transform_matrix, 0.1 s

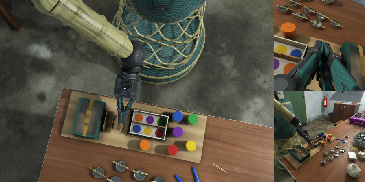R 639 -74 86, 80 -2 -60, -2 -100 0, 1. Camera 823 3 1236, -24 -4 -97, -16 99 0
matrix: 0.602 -0.023 0.798 0.639 -0.014 -1.000 -0.018 -0.074 0.798 0.000 -0.602 0.086; gripper: 0.001

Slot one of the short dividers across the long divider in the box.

matrix: 0.602 -0.024 0.798 0.636 -0.014 -1.000 -0.020 -0.045 0.798 0.001 -0.603 0.101; gripper: 0.000
